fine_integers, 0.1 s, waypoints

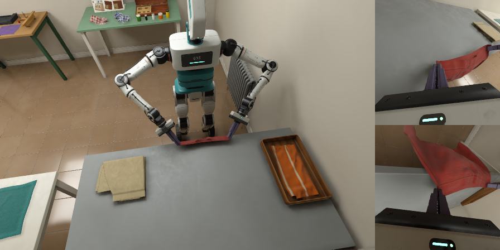R 546 -192 51, 51 50 -70, -25 86 44, 3. L 544 169 50, 57 -53 -62, -35 -85 39, 3. Base. Camera 1174 -156 1143, -58 3 -82, 12 99 -4
54619,-19185,5094,-1393,24542,6855,324,54413,16878,5016,24303,-2612,9449,297,0,0,0

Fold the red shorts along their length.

57517,-19532,4125,-872,24844,6403,0,57221,17257,4044,24628,-2402,9213,0,-35,-1,1
